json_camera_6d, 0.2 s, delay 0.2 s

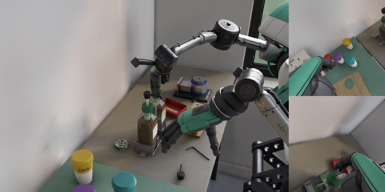R 45 -15 1258, 0 86 50, -12 -50 86, 31, tips 15 24 124, 24 69 125, 6 70 125, -10 42 57, -22 42 51. L 114 123 782, 0 86 51, 96 14 -25, 96, tips 15 12 123, 21 -106 124, 4 -106 125, -13 -107 122, -28 -104 102. Base. Camera 818, 0 -86 -51
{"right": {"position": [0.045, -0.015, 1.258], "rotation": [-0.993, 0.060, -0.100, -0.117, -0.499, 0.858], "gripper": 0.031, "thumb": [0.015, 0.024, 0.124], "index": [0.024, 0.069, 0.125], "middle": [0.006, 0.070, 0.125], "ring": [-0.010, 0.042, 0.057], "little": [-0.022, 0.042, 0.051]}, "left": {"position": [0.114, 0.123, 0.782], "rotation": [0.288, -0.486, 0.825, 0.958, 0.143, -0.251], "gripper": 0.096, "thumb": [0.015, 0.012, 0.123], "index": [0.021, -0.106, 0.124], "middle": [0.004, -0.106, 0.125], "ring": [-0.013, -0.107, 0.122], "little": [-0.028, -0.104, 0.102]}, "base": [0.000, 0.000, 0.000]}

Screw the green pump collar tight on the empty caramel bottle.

{"right": {"position": [0.046, -0.015, 1.258], "rotation": [-0.999, 0.031, -0.042, -0.052, -0.505, 0.861], "gripper": 0.016, "thumb": [0.017, 0.051, 0.115], "index": [0.022, 0.056, 0.122], "middle": [0.006, 0.055, 0.120], "ring": [-0.010, 0.042, 0.056], "little": [-0.021, 0.041, 0.052]}, "left": {"position": [0.114, 0.122, 0.782], "rotation": [0.289, -0.486, 0.825, 0.957, 0.144, -0.250], "gripper": 0.096, "thumb": [0.015, 0.012, 0.123], "index": [0.021, -0.106, 0.124], "middle": [0.004, -0.106, 0.125], "ring": [-0.013, -0.107, 0.122], "little": [-0.028, -0.104, 0.102]}, "base": [0.000, 0.000, 0.000]}
